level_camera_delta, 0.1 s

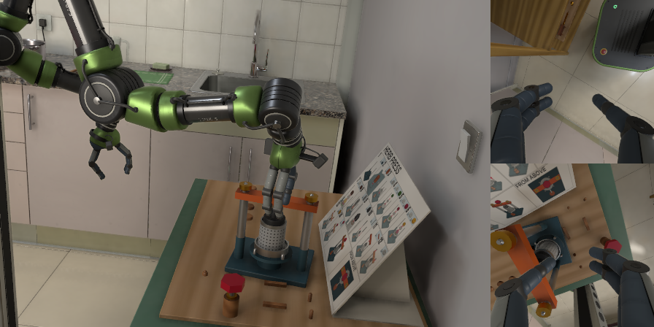R 113 464 1014, 0 100 -1, -41 -1 -91, 50, tips 0 -34 146, 12 33 146, -12 33 146. L -353 657 1578, 23 97 8, -92 25 -30, 59, tips 0 39 145, 12 -37 146, -12 -37 146. Base. Camera 1500, 3 35 94, 100 -9 0

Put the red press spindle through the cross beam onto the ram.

R461527459499518500501t500500500i500500500m500500500 L500500500500500500501t500500500i500500500m500500500 B500500500
